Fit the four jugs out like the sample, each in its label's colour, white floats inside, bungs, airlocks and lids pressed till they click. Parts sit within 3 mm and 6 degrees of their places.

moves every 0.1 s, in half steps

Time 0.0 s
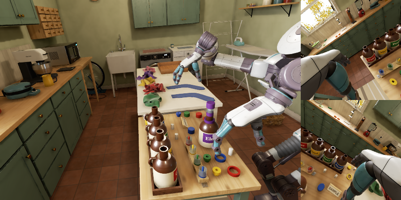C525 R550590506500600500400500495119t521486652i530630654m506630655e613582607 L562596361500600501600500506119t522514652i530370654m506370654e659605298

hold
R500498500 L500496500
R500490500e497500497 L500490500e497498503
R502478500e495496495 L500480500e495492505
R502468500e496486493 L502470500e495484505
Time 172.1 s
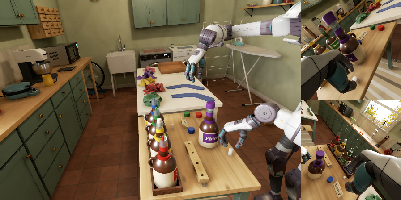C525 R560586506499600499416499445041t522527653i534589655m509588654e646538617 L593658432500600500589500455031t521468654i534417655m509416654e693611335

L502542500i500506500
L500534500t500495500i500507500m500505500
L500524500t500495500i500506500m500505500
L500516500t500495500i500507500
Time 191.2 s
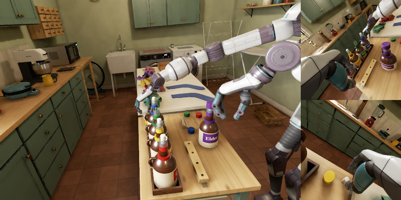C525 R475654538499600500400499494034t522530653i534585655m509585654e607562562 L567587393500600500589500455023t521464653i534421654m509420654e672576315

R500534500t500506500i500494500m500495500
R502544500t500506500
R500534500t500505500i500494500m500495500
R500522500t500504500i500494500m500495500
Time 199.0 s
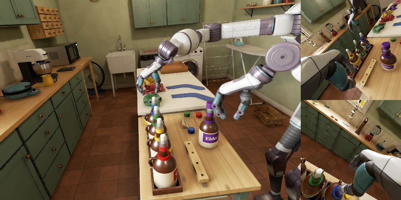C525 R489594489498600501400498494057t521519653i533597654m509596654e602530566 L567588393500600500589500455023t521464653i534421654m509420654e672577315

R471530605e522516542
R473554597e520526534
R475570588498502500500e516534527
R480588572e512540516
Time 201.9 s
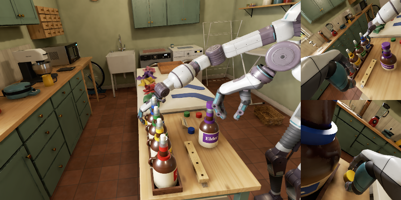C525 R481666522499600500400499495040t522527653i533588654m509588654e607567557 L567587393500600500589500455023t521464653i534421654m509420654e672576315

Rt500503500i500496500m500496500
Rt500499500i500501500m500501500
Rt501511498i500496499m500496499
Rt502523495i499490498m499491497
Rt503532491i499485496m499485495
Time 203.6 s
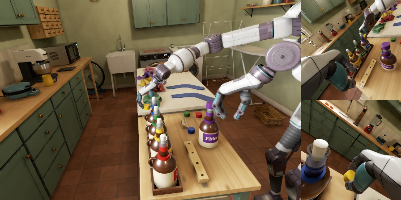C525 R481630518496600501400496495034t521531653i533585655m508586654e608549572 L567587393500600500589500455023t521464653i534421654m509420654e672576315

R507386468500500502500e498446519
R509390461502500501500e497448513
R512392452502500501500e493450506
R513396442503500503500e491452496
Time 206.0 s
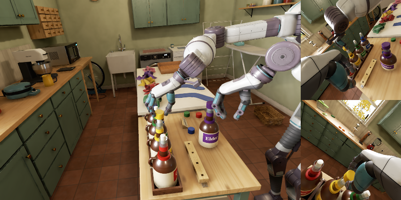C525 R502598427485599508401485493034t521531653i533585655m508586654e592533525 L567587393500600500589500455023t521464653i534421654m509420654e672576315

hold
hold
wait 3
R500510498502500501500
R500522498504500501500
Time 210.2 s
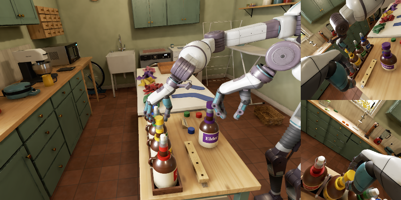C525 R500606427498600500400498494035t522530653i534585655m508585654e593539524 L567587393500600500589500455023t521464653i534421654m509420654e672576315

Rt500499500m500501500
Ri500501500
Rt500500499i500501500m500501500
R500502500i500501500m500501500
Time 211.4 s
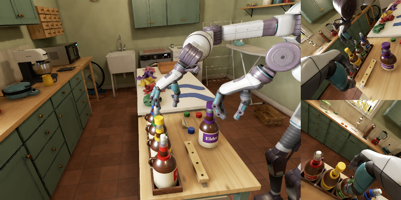C525 R512595442498600500400498491057t522519654i534597655m509597654e595532543 L567587393500600500589500455023t521464653i534421654m509420654e672576315

R569532585
R570540582500494498500
R570550580501494498500
R565556579501494496500e539520590
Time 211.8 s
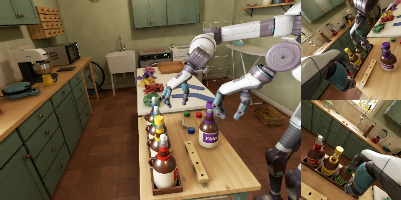C525 R526603458497600500401497487057t522519654i534597655m509597654e602536564 L567587393500600500589500455023t521464653i534421654m509420654e672576315

R563560576499494496500e541520581
R560566572500494498500e545524578
R557572569500494498500e545530570
R556578565500494498500e543532564
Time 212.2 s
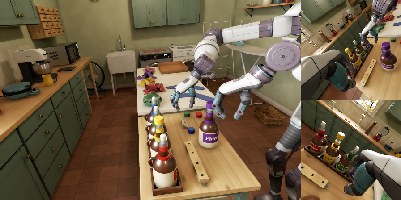C525 R538616472498600499401498483057t522519654i534597655m509597654e611541580 L567587393500600500589500455023t521464653i534421654m509420654e672576315

R551584560500494498500e544534556
R546588555500494498500e542536548
R540592548500496498500e538538539
R537600543500496498500e533542529
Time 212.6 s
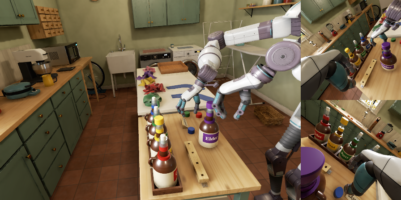C525 R548634483499600499402499480057t522519654i534597655m509597654e619548590 L567587393500600500589500455023t521464653i534421654m509420654e672576315

R528602534500496500500e527544518
R518596525500496500500e520542508
R513582513e512536499
R506556507500498500500
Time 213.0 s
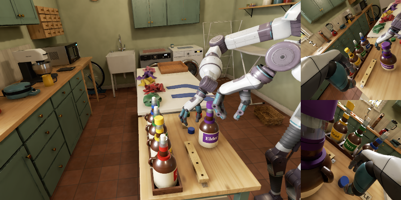C525 R551652487499600499403499477057t522519654i534597655m509597654e623556592 L567587393500600500589500455023t521464653i534421654m509420654e672576315

R500530502
R502520501
R500510500
hold
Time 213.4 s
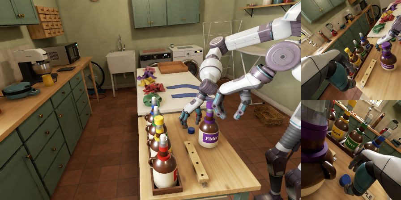C525 R551656488499600499403499477057t522519654i534597655m509597654e624559592 L567587393500600500589500455023t521464653i534421654m509420654e672576315

hold
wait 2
R501520498t500506500i500496500m500497500
R501538498t500507500i500495500m500495500
R501550498t500507500i500495500
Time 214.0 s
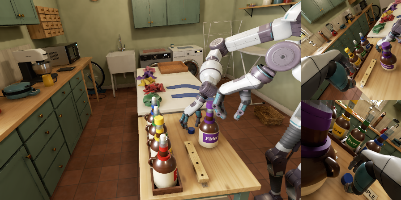C525 R552661487500600499403499477048t522524654i534593655m509593654e624561590 L567588393500600500589500455023t521464653i534421654m509420654e672576315

R498540500t500505500i500494500m500495500
R498530500t500504500i500494500m500495500e498510492
R500520502t499504500i500494500m500495500
Rt499505500i500494500m500495500
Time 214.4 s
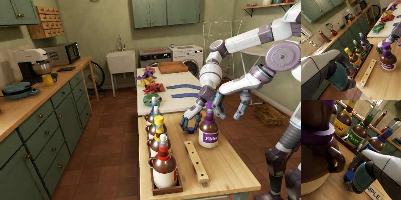C525 R551666487499600499403499477038t521528654i534587655m509588654e624564589 L567587393500600500589500455023t521464653i534421654m509420654e672576315

Rt500500499i500499500m500495500
Rt501506498i499497499m500498499
Rt502519496i499492498m500493498
Rt503531491i498486496m500489495
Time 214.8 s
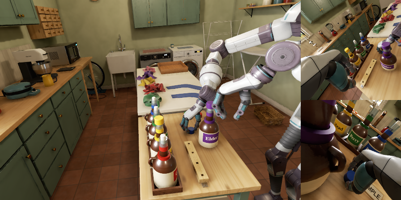C525 R551666487499600499403499477035t522531653i534585655m509586654e624564589 L567587393500600500589500455023t521464653i534421654m509420654e672576315

Rt503533490i498484496m500486495
Ri498483496m499485495
hold
Ri498483495
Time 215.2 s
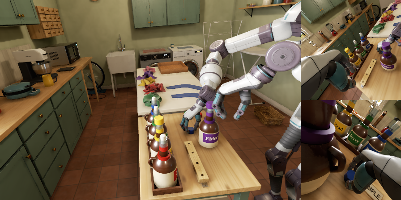C525 R551666487499600499403499477033t522532653i534585655m508586654e624564589 L567587393500600500589500455023t521464653i534421654m509420654e672576315

hold
hold
R498478500
R496450499
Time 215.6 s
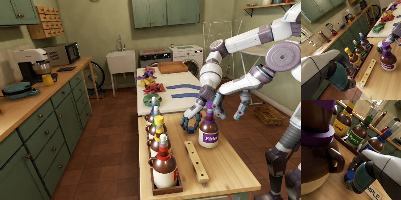C525 R551664487499600499403499477033t522531653i534585654m508585654e624564589 L567588393500600500589500455023t521464653i534421654m509420654e672576315

R487418499500500502500e495458515
R480404503503500503500e491448514
R467394501501500506500e489442513
R459394501503500503500
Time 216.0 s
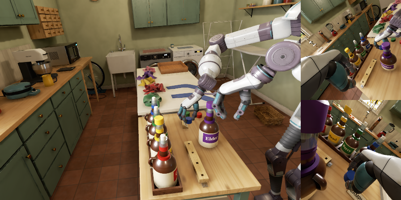C525 R546644488496600500403496477033t522531653i534585654m508585654e623554592 L567587393500600500589500455023t521464653i534421654m509420654e672576315

R449398501503500503500
R443400503503500505500e485450497
R439406504501500506500e485450495
R435404503501500506500e482450492
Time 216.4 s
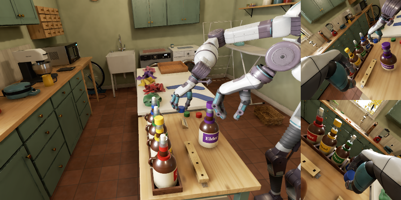C525 R535624488492600502403493477033t522531653i534585654m508585654e620544592 L567587393500600500589500455023t521464653i534421654m509420654e672576315

R431410502503500505500e481456488
R429412502504500507500e480458484
R425414503504500507500e479460480
R421418504502500508500e479462478
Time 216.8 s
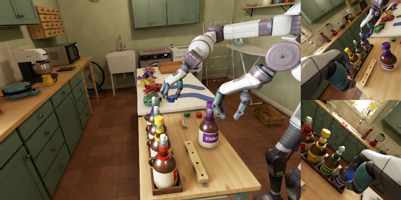C525 R520606489488599504403489476033t522531653i534585654m508585654e616535589 L567587393500600500589500455023t521464653i534421654m509420654e672576315

R417426503501500506500e477466472
R413430504501500506500e476470467
R418450502501500506500t502531490m500486495e477478464
R429474502
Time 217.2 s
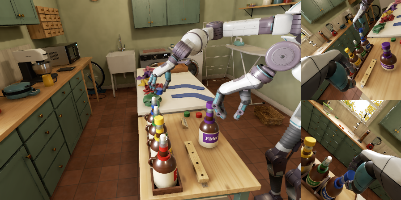C525 R503594490485599505404486476033t522531653i534585654m508585654e611529583 L567587393500600500589500455023t521464653i534421654m509420654e672576315

R449504501501500504500
R467520501501500504500
R486526503
R496514501
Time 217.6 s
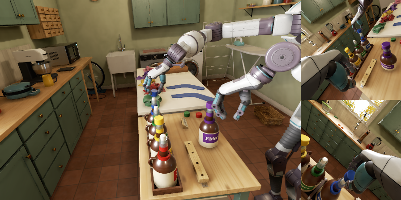C525 R497597490483598505404485476033t521531653i534585654m508586654e608531578 L567588393500600500589500455023t521464653i534421654m509420654e672576315

R500506500
hold
R502504500
hold
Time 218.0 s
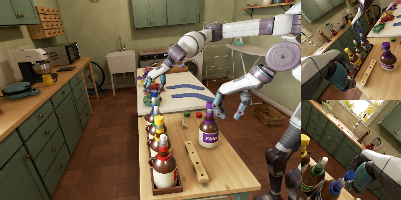C525 R497597490483598505404485476033t521531653i534585654m508586654e608531578 L567587393500600500589500455023t521464653i534421654m509420654e672576315

hold
hold
hold
R500510500502500500500
R500522500
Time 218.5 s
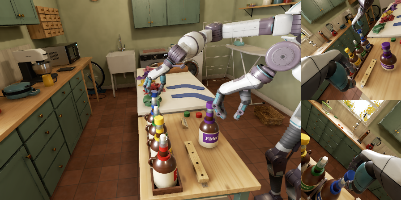C525 R497599490483598506404485476033t521531653i534585654m508586654e608531578 L567587393500600500589500455023t521464653i534421654m509420654e672576315

R502530500502500500500
R500528500
R500520500
R500514500
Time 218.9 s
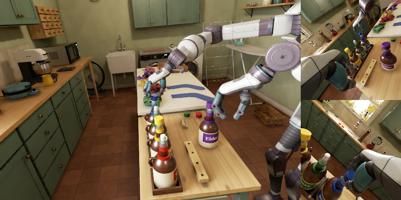C525 R497604490483598506404485476033t521531653i534585654m508586654e608534578 L567587393500600500589500455023t521464653i534421654m509420654e672576315

R497508503e498496499
R493504504500500498500
R493502504496500491500
R492502502492500483500
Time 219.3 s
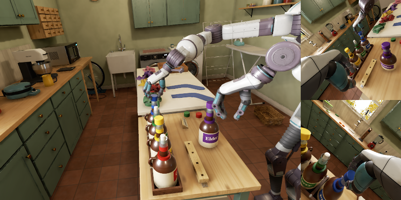C525 R496605491487599505403489476033t521532653i534585654m508586654e608534577 L567587393500600500589500455023t521464653i534421654m509420654e672576315

R491504504491500479500
R493504504491500479500
R497502503495500487500
R498502500
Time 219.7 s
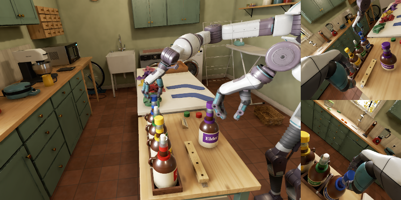C525 R495605491499600500403499477033t521532653i534584654m508586654e606533574 L567587393500600500589500455023t521464653i534421654m509420654e672576315

hold
hold
R500514500
R500524500
R500534500
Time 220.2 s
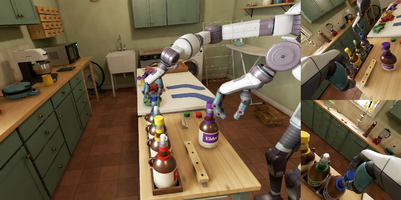C525 R495605491498600500403498477033t521531653i534584654m508585654e606534574 L567587393500600500589500455023t521464653i534421654m509420654e672576315

R500542502
R499540502
R499538502
hold
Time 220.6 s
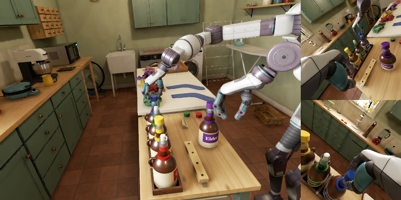C525 R495606491497600499403497477032t520531653i535583654m508585653e606535574 L568588393500600500589500455023t521464653i534421654m509420654e672576315

hold
hold
R499518502
R499504502e498492500
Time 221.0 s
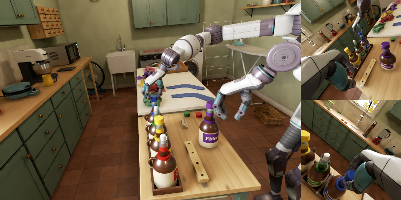C525 R495606491498600500403498477032t520531653i535583654m508585653e606535574 L568588393501600500589500455023t521464653i534421654m509420654e672577315

R499498502
R500496502
R500496502
hold
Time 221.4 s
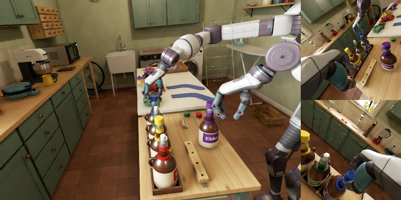C525 R495606491498600500403498477033t520531653i535583654m508585653e606534574 L567587393500600500589500455023t521464653i534421654m509420654e672577315

hold
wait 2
R500500500t502517496i498493498m500493498
Rt500501500i500499500m500499500
Rt500499500i500501500m500501500
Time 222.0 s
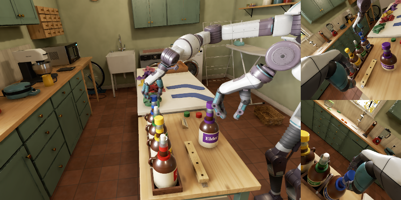C525 R495606491498600500403498476035t520529653i535584654m508585654e606533574 L567587393500600500589500455023t521464653i534421654m509420654e672576315

hold
Rt500500499i500501500m500501500
R502502500i500501500m500501500
R502484500t500496500i500505500m500505500
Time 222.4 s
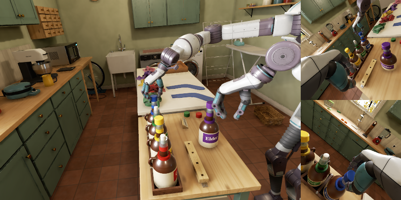C525 R495606491498600500403498477038t520528653i535586654m508587654e606533574 L567587393500600500589500455023t521464653i534421654m509420654e672576315

R502460501t501491500i499510500m501510500
R508440506500502498500t501490500i499512500m501511500
R518440514t501494500i499507500m501507500e512466524
R533456529500502500500m500502500
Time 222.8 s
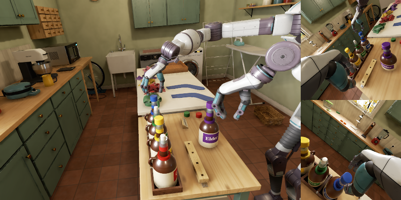C525 R497595492499600500403499477058t521519653i534597654m509598654e607529577 L567587393500600500589500455023t521464653i534421654m509420654e672576315

R549480544500502500500
R566510557500504498500
R573530565500506498500
R575546567500506498500e556512573
